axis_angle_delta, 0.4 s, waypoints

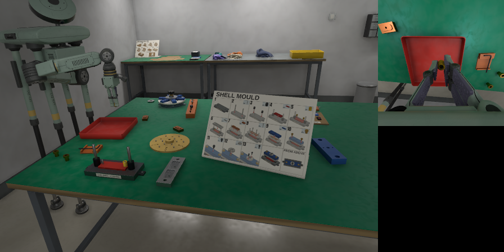R 638 -101 177, 0 0 -100, 37 -93 0, 13. Base. Camera 1632 -1017 552, -47 80 -38, 87 49 -5

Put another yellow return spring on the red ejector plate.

position: 0.0 0.0 0.0; gripper: 0.0
base: 2.3 -8.1 2.5
